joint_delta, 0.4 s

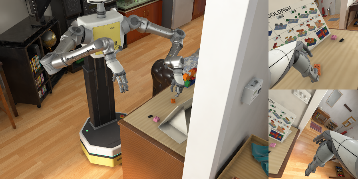R joints 71 59 -40 99 -117 90 -133, 660 -200 357, 0 0 -100, 100 0 0, 104, tips 9 -10 133, 25 112 135, 7 113 135, -11 113 131. L joints 33 65 -53 116 46 -46 56, 608 249 81, -6 -27 -96, -97 22 0, 30, tips 14 -19 123, 16 -82 124, 7 -47 80, -11 -44 71. Torso joints 802. Base. Camera 1773 -792 1187, -70 43 -57, 53 85 -2

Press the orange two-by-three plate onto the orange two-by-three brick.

R500500500500501500500500 L570517426505533504285501t501500500i500500500m500501500r500500500 B500500500
